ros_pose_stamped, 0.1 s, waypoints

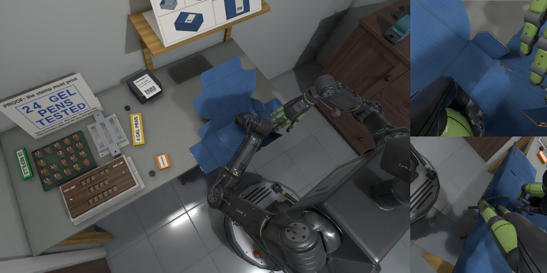R 357 -207 799, 9 -28 -96, 8 96 -27, 28, tips 56 104 74, 26 141 99, 4 154 102, -18 144 98, -40 122 85. L 445 -23 757, -8 2 -100, -92 38 8, 0, tips 21 -44 80, 17 -51 125, 6 -44 74, -10 -40 67, -22 -39 60. Base. Camera 223 429 1668, 29 -28 -91, -59 -81 6
right_pose: {position: {x: 0.3571, y: -0.2072, z: 0.7987}, orientation: {x: 0.035, y: 0.988, z: -0.141, w: 0.049}}
right_gripper: {position: 0.0285}
right_thumb: {thumb_x: 0.0557, thumb_y: 0.1040, thumb_z: 0.0743}
right_index: {index_x: 0.0258, index_y: 0.1414, index_z: 0.0990}
right_middle: {middle_x: 0.0044, middle_y: 0.1536, middle_z: 0.1022}
right_ring: {ring_x: -0.0180, ring_y: 0.1442, ring_z: 0.0981}
right_little: {little_x: -0.0400, little_y: 0.1221, little_z: 0.0854}
left_pose: {position: {x: 0.4452, y: -0.0233, z: 0.7573}, orientation: {x: 0.555, y: -0.831, z: -0.031, w: 0.025}}
left_gripper: {position: 0.0000}
left_thumb: {thumb_x: 0.0213, thumb_y: -0.0444, thumb_z: 0.0804}
left_index: {index_x: 0.0166, index_y: -0.0510, index_z: 0.1254}
left_middle: {middle_x: 0.0061, middle_y: -0.0439, middle_z: 0.0745}
left_ring: {ring_x: -0.0101, ring_y: -0.0402, ring_z: 0.0665}
left_little: {little_x: -0.0223, little_y: -0.0388, little_z: 0.0597}
base: {forward: 0.0000, left: 0.0000, turn_left: 0.000}

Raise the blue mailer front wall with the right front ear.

right_pose: {position: {x: 0.3469, y: -0.1755, z: 0.7984}, orientation: {x: 0.035, y: 0.989, z: -0.136, w: 0.050}}
right_gripper: {position: 0.0295}
right_thumb: {thumb_x: 0.0553, thumb_y: 0.1037, thumb_z: 0.0740}
right_index: {index_x: 0.0274, index_y: 0.1434, index_z: 0.0964}
right_middle: {middle_x: 0.0040, middle_y: 0.1531, middle_z: 0.1024}
right_ring: {ring_x: -0.0175, ring_y: 0.1441, ring_z: 0.0987}
right_little: {little_x: -0.0403, little_y: 0.1224, little_z: 0.0856}
left_pose: {position: {x: 0.4404, y: -0.0231, z: 0.7453}, orientation: {x: 0.553, y: -0.832, z: -0.035, w: 0.027}}
left_thumb: {thumb_x: 0.0216, thumb_y: -0.0445, thumb_z: 0.0802}
left_index: {index_x: 0.0145, index_y: -0.0591, index_z: 0.1267}
left_middle: {middle_x: 0.0060, middle_y: -0.0434, middle_z: 0.0750}
left_ring: {ring_x: -0.0101, ring_y: -0.0402, ring_z: 0.0664}
left_little: {little_x: -0.0228, little_y: -0.0389, little_z: 0.0607}
base: {forward: -0.0006, left: -0.0005, turn_left: 0.000}
